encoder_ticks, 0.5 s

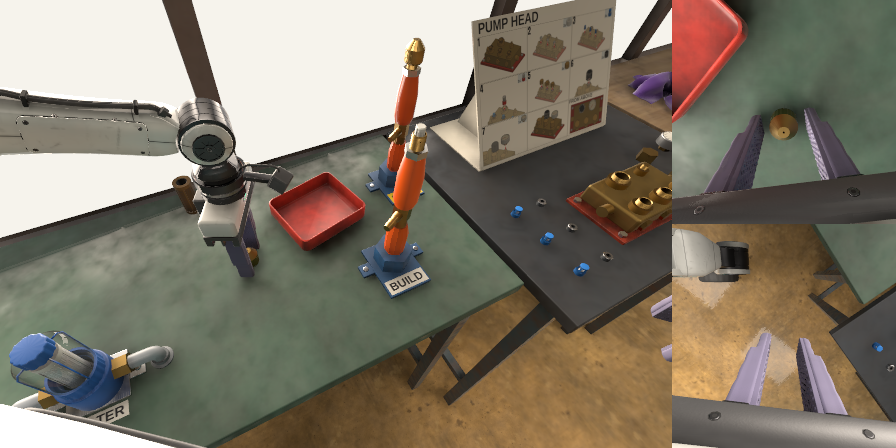R joints 146 61 -127 130 -63 86 157, 320 -257 219, 0 0 -100, 99 -14 0, 30. L joints 93 49 -110 106 87 -72 -21, 438 236 15, 0 0 -100, -98 -20 0, 48. Torso joints 298. Base. Head 12 50. Camera 145 16 503, 63 13 -77, 21 -98 0
3705,2747,605,3528,1334,3028,3838,30,3104,2609,796,3255,3035,1224,1806,48,298,0,0,2048,2184,2617

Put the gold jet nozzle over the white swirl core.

3705,2747,605,3529,1334,3028,3838,30,3120,2613,808,3264,3050,1204,1818,0,298,0,0,2048,2184,2617
